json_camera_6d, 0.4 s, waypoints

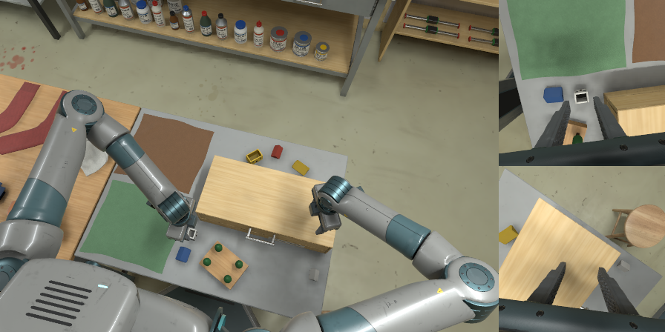R 216 174 1127, -1 41 91, 18 90 -40, 65. L -204 214 1187, 0 40 92, 25 -89 39, 48. Base. Camera 1265, 0 -40 -92
{"right": {"position": [0.216, 0.174, 1.127], "rotation": [0.984, -0.159, 0.082, 0.178, 0.900, -0.398], "gripper": 0.065}, "left": {"position": [-0.204, 0.214, 1.187], "rotation": [-0.969, -0.227, 0.098, 0.248, -0.889, 0.385], "gripper": 0.048}, "base": [0.000, 0.000, 0.000]}

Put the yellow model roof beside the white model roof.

{"right": {"position": [0.210, 0.069, 1.172], "rotation": [0.875, -0.440, 0.201, 0.484, 0.804, -0.347], "gripper": 0.065}, "left": {"position": [-0.207, 0.201, 1.165], "rotation": [-0.968, -0.231, 0.096, 0.250, -0.888, 0.386], "gripper": 0.045}, "base": [0.000, 0.000, 0.000]}
